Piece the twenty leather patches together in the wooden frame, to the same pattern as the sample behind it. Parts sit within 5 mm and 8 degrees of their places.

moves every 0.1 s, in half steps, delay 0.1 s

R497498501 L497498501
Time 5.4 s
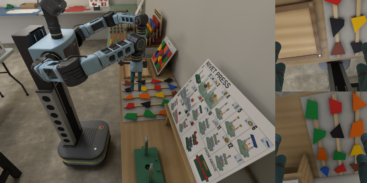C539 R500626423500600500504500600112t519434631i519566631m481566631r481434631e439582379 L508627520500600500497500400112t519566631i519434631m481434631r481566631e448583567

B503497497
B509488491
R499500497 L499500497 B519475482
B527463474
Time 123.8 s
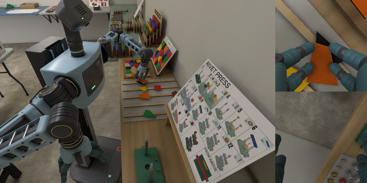C539 R458630312499600500586500550112t519434631i519566631m481566631r481434631e390609302 L507674503482598513560500580019t518518630i519483630m481481631r481521631e457605546

L431500655504542502500
L433498656504542502500e364488470
L433498656504540502500e380484464
L434500654502538501500e398484464
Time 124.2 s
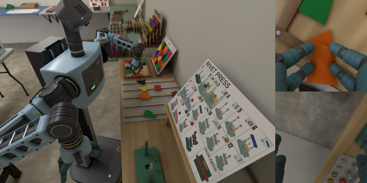C539 R458630312499600500586500550112t519434631i519566631m481566631r481434631e390609302 L495674531486597518579500561019t518518630i519483630m481481631r481521631e431605544

L434500654502536501500e416482463
L434500654502534501500e436486467
L435502653503530499500e450492474
L440508640503524499500e467496481
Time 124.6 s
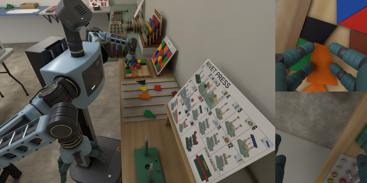C539 R458630312500600500586500550112t519434631i519566631m481566631r481434631e390609302 L486675553489597520589501546019t518518630i519483630m481481631r481521631e416603538

L447514619504520500500e481500489
L462520586
L477522553504508502500
L489518526
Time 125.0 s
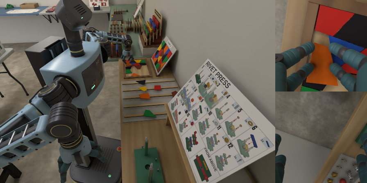C539 R457630312500600500586500550112t519434631i519566631m481566631r481434631e390608302 L476676576492597522595500532019t518518630i519483630m481481631r481521631e412603535

L496510509
hold
hold
hold
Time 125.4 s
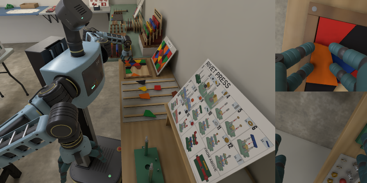C539 R458630312500600500586500550112t519434631i519566631m481566631r481434631e390608302 L474679580492597523595500531019t518518630i519483630m481481631r481521631e413603536

hold
L501500498
hold
L502500496
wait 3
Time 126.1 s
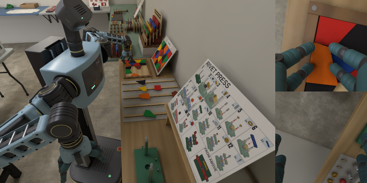C539 R458630312500600500586500550112t519434631i519566631m481566631r481434631e390608302 L474679579492597523595500531019t518518630i519483630m481481631r481521631e413603536

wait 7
L498502499
L499506497
L499508497
Lm500504499
Lt500503501i500497501m500501500r500498500
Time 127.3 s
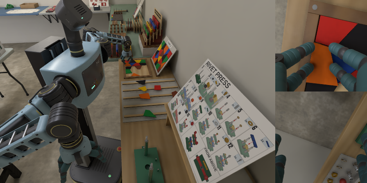C539 R458630312500600500586500550112t519434631i519566631m481566631r481434631e390608302 L474679579492597523595500531019t518518630i519483630m481481631r481521631e413603536

L500500500t500507501i500492501m500495500r500504500
Lt500510501i500488501m500491500r500507500
Lm500491500r500508500
hold
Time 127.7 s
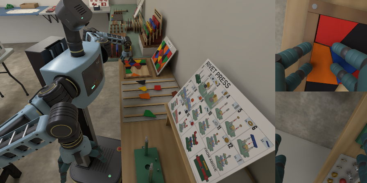C539 R458630312500600500586500550112t519434631i519566631m481566631r481434631e390608302 L474680579492597523595500531028t518523631i519479631m481479631r481522631e413603536

hold
Lr500501500
hold
L501492498
L502480496
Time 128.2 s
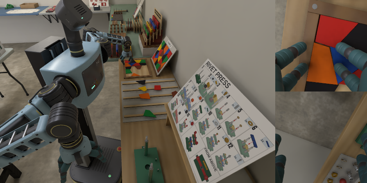C539 R458630312500600500586500550112t519434631i519566631m481566631r481434631e390608302 L474680579492597523595500531041t518529631i519471631m481471631r481529631e413603536

L506472476498498499500t500511500i500489500m500489500r500511500
L516470444498490499500e492496494
L528476403500480500500e495498498
L538484370500468500500e507504505
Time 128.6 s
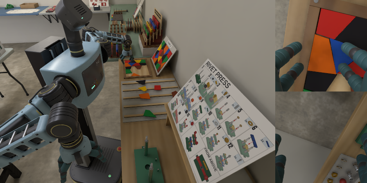C539 R457630312500600500586500550112t519434631i519566631m481566631r481434631e390609302 L476676574492597522594500534059t518538631i519463631m481463631r481537631e412602535

L545492349500460500500e526508516
L547498339498452499500e540510524
L547500335498446499500e561518531
L547500335497442501500e577520538
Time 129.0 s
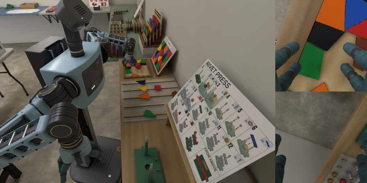C539 R457630312500600500586500550112t519434631i519566631m481566631r481434631e390609302 L483674550488597521584499554062t518539631i519461631m481460631r481540631e415603537

L546500332497438501500e596526540
L546500332497436501500e616526538
L547500330497436501500
L549500331497436501500
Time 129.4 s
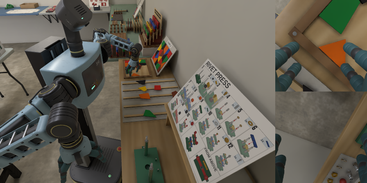C539 R458630312500600500586500550112t519434631i519566631m481566631r481434631e390609302 L490674523482597515561499579063t518540631i519461631m481460631r481540631e429606543

L549500331497438501500
L549500331498440499500
L549498329498442499500
L549500329498446499500
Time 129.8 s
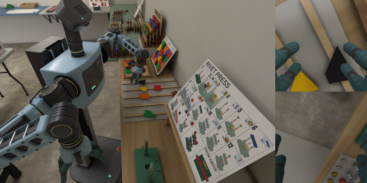C539 R458630312500600500586500550112t519434631i519566631m481566631r481434631e390609302 L499675495478597508531499595063t518540631i519461631m481460631r481540631e456606546

L545502339497452501500
Re500498500 L541504354497462501500e647478425
L532508383496472500500
L524512421
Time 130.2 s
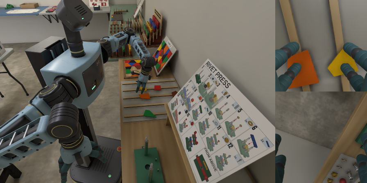C539 R458630312499600500586501550112t519434631i519566631m481566631r481434631e390609302 L505675472476597503508498600063t518540631i519461631m481460631r481540631e484603537

L513514456496490498500
L504510480
hold
hold
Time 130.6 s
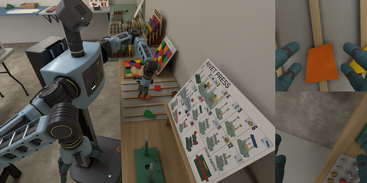C539 R458630312500600500586500550112t519434631i519566631m481566631r481434631e390609302 L509677462476597500500500600063t518540631i519461631m481460631r481540631e494602530

L500500500
hold
Li500501500m500501500r500499500
L501504503t500496500i500506500m500506500r500494500
L503510503500502500500i500503500m500504500r500496500
L503516503t500496500i500506500m500505500r500495500
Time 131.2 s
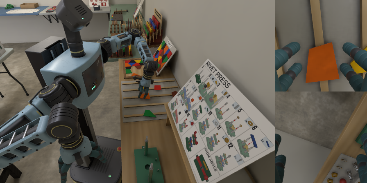C539 R458630312499600500586500550112t519434631i519566631m481566631r481434631e390609302 L509677462476597500500500600058t518538631i519463631m481463631r481537631e494602530

L501518503t500496500m500504500r500496500
Lt500488500i500512500m500512500r500488500
L497506501t500488500i500512500m500512500r500488500
Lt500495500i500504500m500505500r500495500
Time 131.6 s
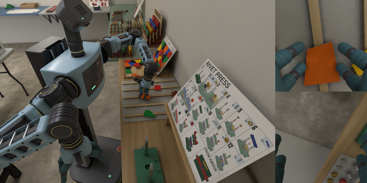C539 R458630312499600500586500550112t519434631i519566631m481566631r481434631e390609302 L509680462476597500501500600046t518531631i519469631m481468631r481532631e495603529

L495500502t500497499i500506499m500506499r500494499
L495500502t500497499i500505499m500506499r500494499
L493500501
L496498500
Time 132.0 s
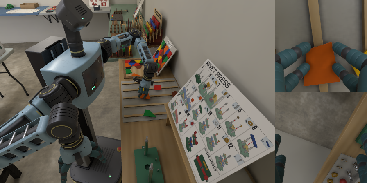C539 R458630312499600500586500550112t519434631i519566631m481566631r481434631e390609302 L509680462476597500501500600029t518523630i519478630m481474631r481526631e494603529

L497496501i500502500
L498486504
L499476513
L500470544500510500500
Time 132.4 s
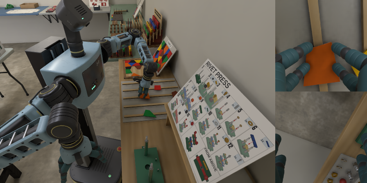C539 R458630312499600500586500550112t519434631i519566631m481566631r481434631e390609302 L509679462476597500501500600025t518522630i519480630m481474631r481526631e494603529

L501472581500522500500
L502480623500542500500
L503488652500558500500
L506494669500572500500
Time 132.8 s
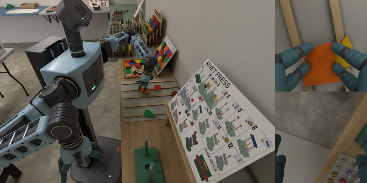C539 R458630312499600500586500550112t519434631i519566631m481566631r481434631e390609302 L509675475477597503514501599025t518522630i519481630m481474631r481526631e485603536

L507498676503582499500
L508500679503588499500
L508500679504594500500e390518521
L511500678504598500500e395516515
